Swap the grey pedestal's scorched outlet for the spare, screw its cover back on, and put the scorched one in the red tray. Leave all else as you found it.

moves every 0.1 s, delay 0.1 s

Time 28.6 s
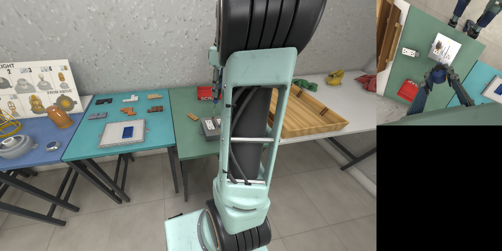C546 R533583386503600498437501422031e521509300

R500502501500479500500
R500502501501462500500
R500502501501448500500
R500502501500441500500
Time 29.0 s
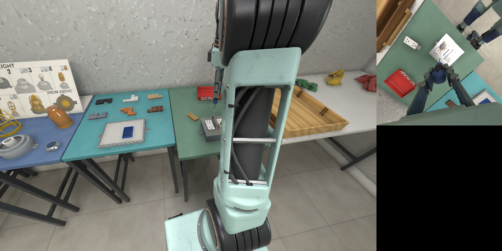C546 R533583386504600500474501403031e522508300

R500503501500440500500
R500503500501440500500
R500503500501439500500
R499503501500440500500
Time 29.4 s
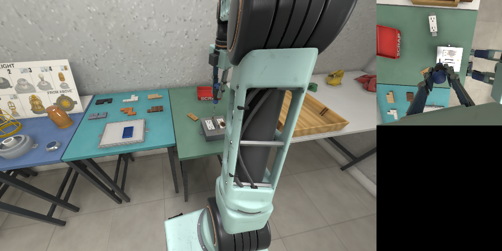C546 R533583386502600503558501418031e524507298

R499503501500439500500
R499503501500439500500
R500503500500439500500
R500503500500440500500
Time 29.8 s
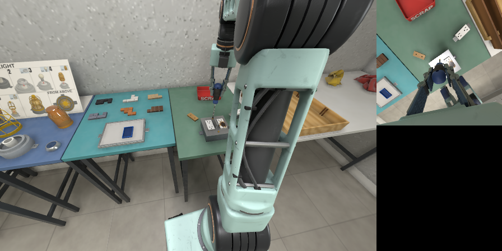C546 R533583386500600504600501493031e526507297

R500503500500440500500
R500503500500440500500
R500503500500439500500
R500503500500439500500
